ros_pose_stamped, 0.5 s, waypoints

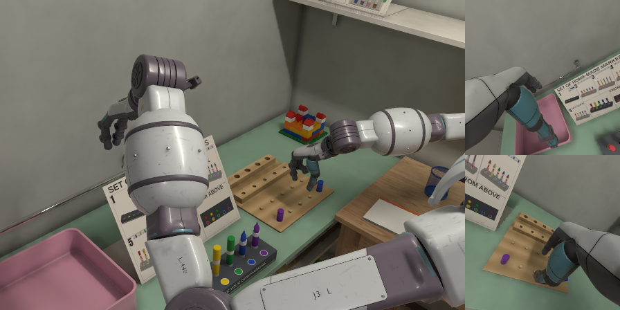R 632 -285 134, -1 0 -100, 98 -21 -1, 28, tips 21 25 153, 22 92 155, 8 54 92. L 752 316 465, 0 0 -100, -100 0 0, 119, tips 22 14 152, 30 -130 154, 6 -130 154. Base. Camera 22 889 1050, 52 -67 -54, -77 -64 6
right_pose: {position: {x: 0.6317, y: -0.2849, z: 0.1343}, orientation: {x: -0.778, y: -0.628, z: 0.003, w: 0.001}}
right_gripper: {position: 0.0280}
right_thumb: {thumb_x: 0.0208, thumb_y: 0.0245, thumb_z: 0.1532}
right_index: {index_x: 0.0221, index_y: 0.0918, index_z: 0.1549}
right_middle: {middle_x: 0.0081, middle_y: 0.0539, middle_z: 0.0921}
left_pose: {position: {x: 0.7516, y: 0.3156, z: 0.4651}, orientation: {x: 0.707, y: -0.707, z: -0.001, w: 0.001}}
left_gripper: {position: 0.1190}
left_thumb: {thumb_x: 0.0215, thumb_y: 0.0136, thumb_z: 0.1519}
left_index: {index_x: 0.0299, index_y: -0.1296, index_z: 0.1536}
left_middle: {middle_x: 0.0058, middle_y: -0.1301, middle_z: 0.1545}
base: {forward: 0.0000, left: 0.0000, turn_left: 0.000}

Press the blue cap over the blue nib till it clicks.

right_pose: {position: {x: 0.6358, y: -0.4386, z: 0.0828}, orientation: {x: -0.794, y: -0.609, z: 0.003, w: 0.002}}
right_gripper: {position: 0.0283}
right_thumb: {thumb_x: 0.0209, thumb_y: 0.0242, thumb_z: 0.1532}
right_index: {index_x: 0.0214, index_y: 0.0922, index_z: 0.1547}
right_middle: {middle_x: 0.0080, middle_y: 0.0541, middle_z: 0.0924}
left_pose: {position: {x: 0.7518, y: 0.3159, z: 0.4648}, orientation: {x: 0.707, y: -0.707, z: -0.001, w: 0.001}}
base: {forward: 0.0001, left: -0.0001, turn_left: 0.000}
